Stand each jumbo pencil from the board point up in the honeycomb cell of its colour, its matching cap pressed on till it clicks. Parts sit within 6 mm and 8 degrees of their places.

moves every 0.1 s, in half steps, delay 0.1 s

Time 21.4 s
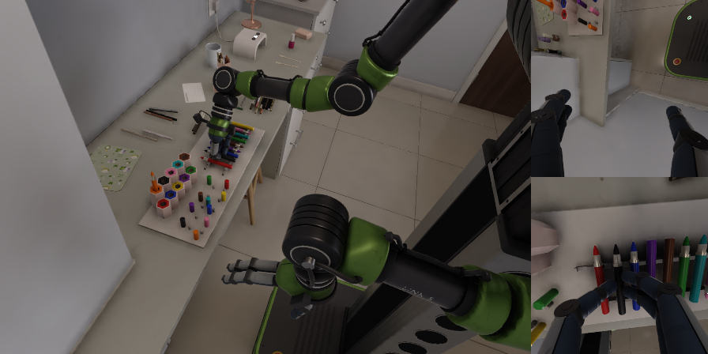C548 R484687437499600507531493595006t500488644i512511646m488511646e565604413 L517646308455588514584547473126t500575645i512426647m488426647e609590279

R490400462508498528500
R485392442514496554500
R478394422518494577500
R472402407522492593500
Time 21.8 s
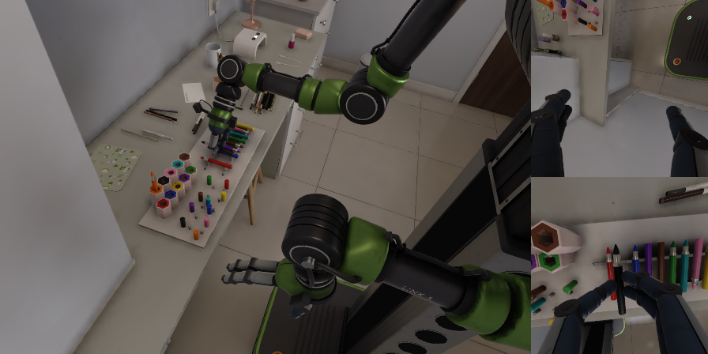C548 R481671430478597513531495595006t500488644i512511646m488511646e578607406 L517646308455588514584547473126t500575645i512426647m488426647e609590279

R465412397524490603500
R457424391524490609500
R453438393524490609500
R454456407524492598500
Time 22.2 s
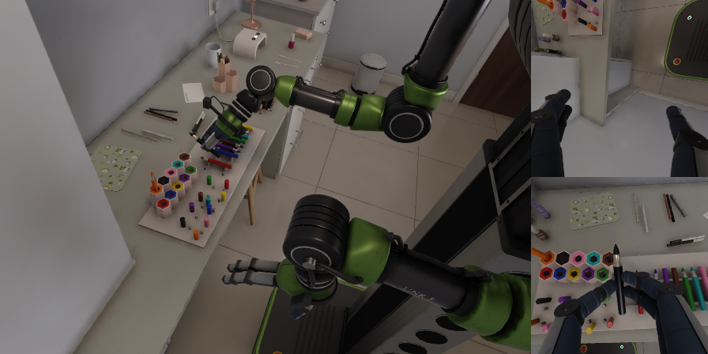C548 R475660416436574519527499596006t500488644i512511646m488511646e600608398 L517646308455588515584547473126t500575645i512426647m488426647e609590279

R459472425521494585500
R463484439518496574500
R459494446516496567500
R454502452516498564500
